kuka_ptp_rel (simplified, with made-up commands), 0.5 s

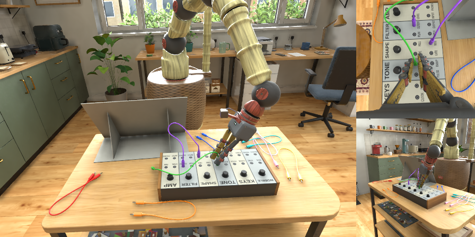R joints -24 40 28 73 -31 56 -44, 636 140 93, -1 -47 -88, -100 1 1, 13. Torso joints 245. Base. Camera 1210 -8 576, -88 1 -48, 3 100 -4

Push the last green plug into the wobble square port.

PTP_REL {A1 -0.32, A2 -0.88, A3 -0.21, A4 0.44, A5 0.30, A6 0.57, A7 -0.12}
GRIP(25.9)
